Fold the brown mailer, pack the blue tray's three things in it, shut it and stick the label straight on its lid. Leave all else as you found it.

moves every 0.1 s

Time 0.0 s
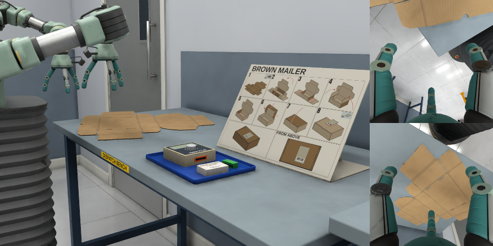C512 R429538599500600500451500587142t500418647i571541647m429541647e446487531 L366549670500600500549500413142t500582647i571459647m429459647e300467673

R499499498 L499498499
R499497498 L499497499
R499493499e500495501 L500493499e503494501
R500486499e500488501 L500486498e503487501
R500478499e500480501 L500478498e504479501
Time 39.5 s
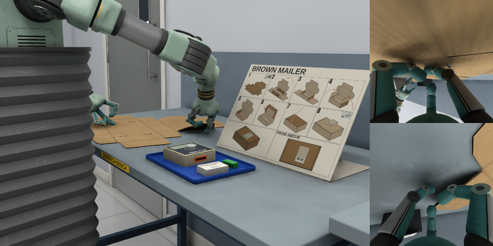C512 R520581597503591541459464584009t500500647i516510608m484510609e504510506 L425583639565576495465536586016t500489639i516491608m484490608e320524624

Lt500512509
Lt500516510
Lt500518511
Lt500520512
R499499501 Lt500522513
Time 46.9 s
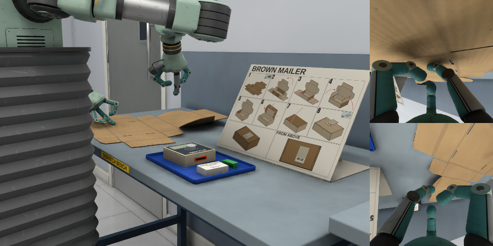C512 R491542572505593537474466590010t500500646i516510608m484510608e515489486 L426581637566575494465537586010t500498646i516491608m484490608e320523625

Lt500536511
Lt500537511
hold
Lt500535511
R499500501 Lt500534511
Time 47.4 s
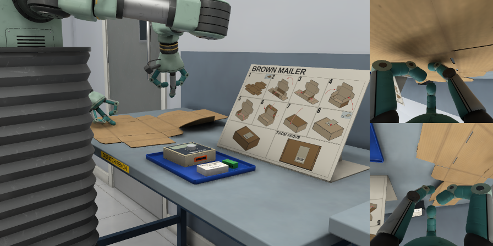C512 R489543570504595532477470592010t500500646i516510608m484510608e515487487 L426581637565575494466537586009t500500646i516491608m484490608e320523625

R508505508503500499500 L497515500
R523514521507500498500 L496517500t500533510
R538522533512499496500 L496518500
R547527540514499495500
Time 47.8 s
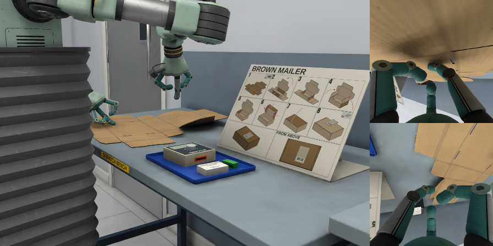C512 R493545573505593536477466591010t500500646i516510608m484510608e514491487 L426581637566575494466537586009t500499646i516491608m484490608e320523625

R551529543516499494500 Lt500533511
R552529544517499494500 Lt500532511
R553530544517499494500
R553530544517498494500
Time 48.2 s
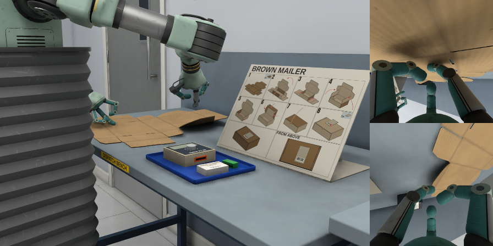C512 R511555589509585553473451583010t500500646i516510608m484510608e511502488 L426581637566575494465537586010t500498645i516491608m484490608e320523625

R553530544517498494500 L496516499
R553530544517499494500
R544525536514499494500
R528516524510500496500
